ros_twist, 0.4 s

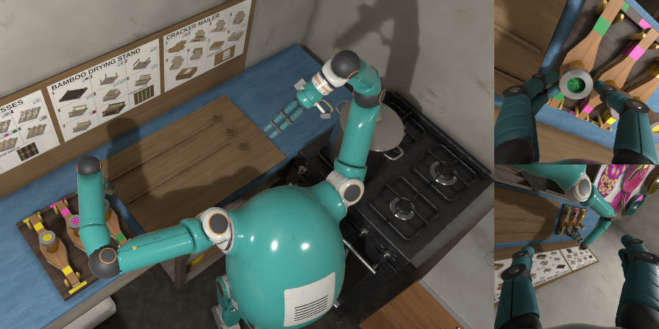R 182 37 636, 0 67 -75, -64 58 51, 126, tips 0 -75 146, 12 74 147, -12 74 147. L 345 526 149, -1 -2 -100, -72 70 -1, 51, tips 0 35 145, 12 -34 147, -12 -33 146. Base. Camera -459 524 1600, 46 -31 -83, -37 -92 13

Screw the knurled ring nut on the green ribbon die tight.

right_twist: {linear: {x: 0.000, y: 0.000, z: 0.000}, angular: {x: 0.00, y: 0.00, z: 0.00}}
right_gripper: {position: 0.126}
right_thumb: {thumb_x: 0.000, thumb_y: 0.000, thumb_z: 0.000}
right_index: {index_x: 0.000, index_y: 0.000, index_z: 0.000}
right_middle: {middle_x: 0.000, middle_y: 0.000, middle_z: 0.000}
left_twist: {linear: {x: 0.000, y: 0.000, z: 0.000}, angular: {x: 0.00, y: 0.00, z: 0.07}}
left_gripper: {position: 0.045}
left_thumb: {thumb_x: 0.000, thumb_y: -0.009, thumb_z: 0.000}
left_index: {index_x: 0.000, index_y: 0.009, index_z: 0.000}
left_middle: {middle_x: 0.000, middle_y: 0.010, middle_z: 0.000}
cmd_vel: {linear: {x: 0.000, y: 0.000}, angular: {z: 0.000}}
